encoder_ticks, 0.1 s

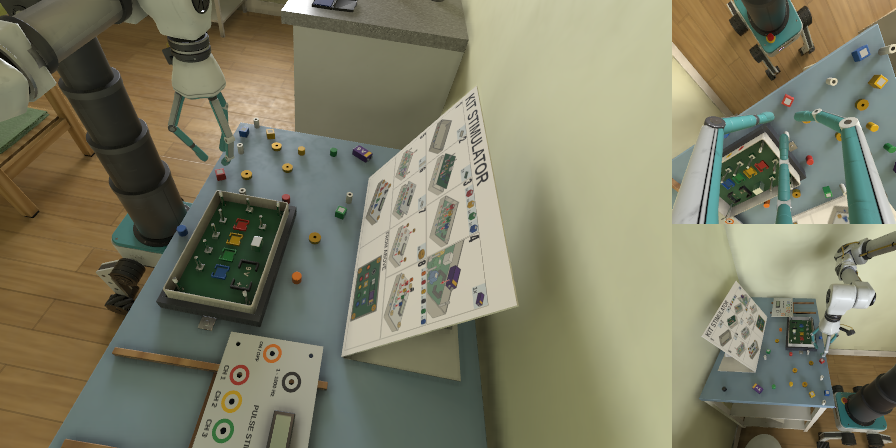R joints 46 50 -84 138 51 -93 60, 336 -132 86, 0 -1 -100, 89 45 0, 35, tips 0 -24 199, 21 12 199, -20 12 200. Torso joints 481. Base. Camera 627 -631 557, -4 62 -78, 98 16 8
2575,2614,1096,3623,2627,991,2727,35,0,-24,199,21,12,199,-20,12,200,481,0,0,2048

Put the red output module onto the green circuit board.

2545,2581,1056,3597,2565,1008,2701,35,0,-24,199,21,12,199,-20,11,199,481,0,0,2048
